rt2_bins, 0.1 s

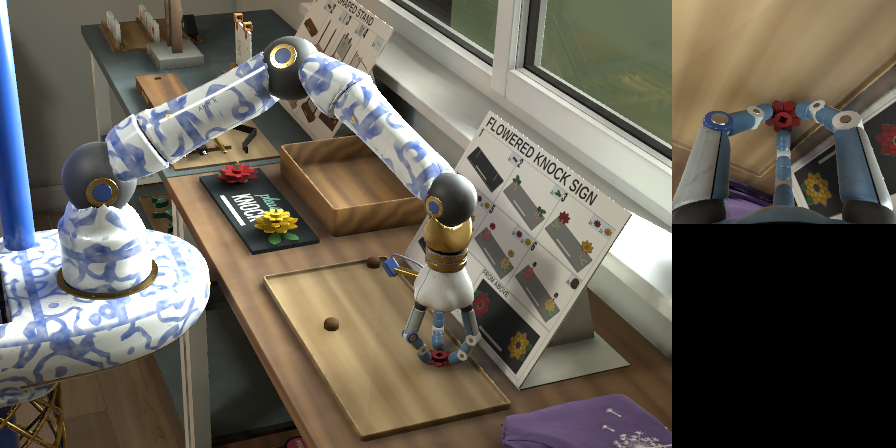R 497 -319 24, 0 0 -100, 99 12 0, 32, tips 0 -23 146, 21 11 146, -22 12 146. Base. Camera -149 -1531 930, 32 83 -46, 93 -36 2

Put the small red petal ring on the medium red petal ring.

0 127 133 133 128 128 131 223 128 128 128 128 128 128 128 128 128 128 128 128
